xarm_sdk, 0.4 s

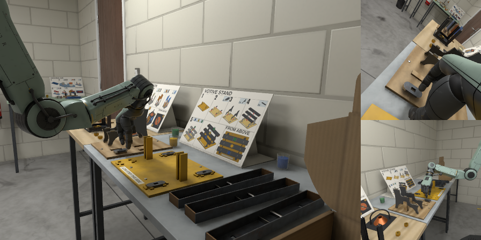R 474 337 51, 1 2 -100, -17 99 2, 24, tips 20 25 148, 20 85 150, 8 52 89, -14 48 79. Base. Camera 292 -689 329, 37 91 -18, 93 -38 1
arm.set_servo_cartesian([474.4, 337.2, 51.0, 179.0, 0.6, -170.2])
arm.set_gripper_position(181)
arm.move_thumb(19.6, 24.9, 148.4)
arm.move_index(19.8, 84.9, 149.9)
arm.move_middle(8.3, 52.2, 89.5)
arm.move_ring(-13.7, 47.9, 79.4)
base.move(0.0, 0.0, 0.0)

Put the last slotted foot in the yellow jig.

arm.set_servo_cartesian([472.9, 367.5, 44.7, 178.4, 0.2, -170.2])
arm.set_gripper_position(111)
arm.move_thumb(19.8, 27.8, 149.1)
arm.move_index(19.9, 84.3, 149.8)
arm.move_middle(7.3, 52.2, 89.7)
arm.move_ring(-12.7, 48.3, 79.6)
